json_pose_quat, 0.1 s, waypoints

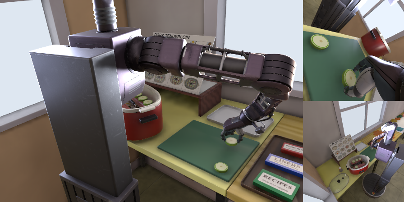R 307 -337 54, 20 4 -98, -21 98 0, 26, tips 13 12 104, 13 65 105, 5 38 53, -8 34 48, -18 34 43. Base. Camera -515 -519 628, 75 50 -43, 52 -85 -8
{"arm": {"position": [0.307, -0.337, 0.054], "rotation": [0.102, -0.105, 0.989, 0.012], "gripper": 0.026, "thumb": [0.013, 0.012, 0.104], "index": [0.013, 0.065, 0.105], "middle": [0.005, 0.038, 0.053], "ring": [-0.008, 0.034, 0.048], "little": [-0.018, 0.034, 0.043]}, "base": [0.000, 0.000, 0.000]}

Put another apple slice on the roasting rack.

{"arm": {"position": [0.346, -0.210, 0.118], "rotation": [0.102, -0.105, 0.989, 0.013], "gripper": 0.011, "thumb": [0.013, 0.025, 0.102], "index": [0.014, 0.052, 0.103], "middle": [0.005, 0.037, 0.053], "ring": [-0.008, 0.035, 0.047]}}
